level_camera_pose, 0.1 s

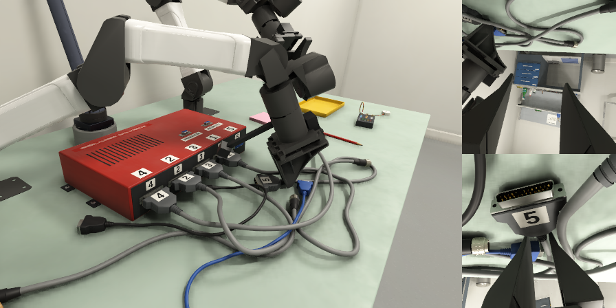R 128 318 535, 44 89 9, -17 -1 99, 22. L 145 181 751, 41 63 -66, 86 -2 51, 57. Camera 334, 2 44 90, 100 -5 0
R532580384544589509483499599022 L536545438541563434586498551057

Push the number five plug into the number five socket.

L536545438541563434586498551056
